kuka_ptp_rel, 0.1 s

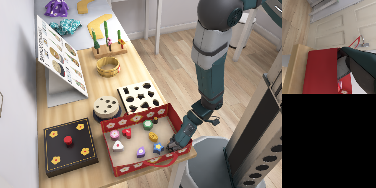R joints -33 104 96 -67 -45, 387 200 31, 48 -19 -86, 38 93 0, 12, tips 15 28 124, 16 66 125, 6 43 74. Torso joints 979. Base. Camera 479 674 780, 4 -70 -71, -100 -6 0

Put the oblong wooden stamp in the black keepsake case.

GRIP(7.8)
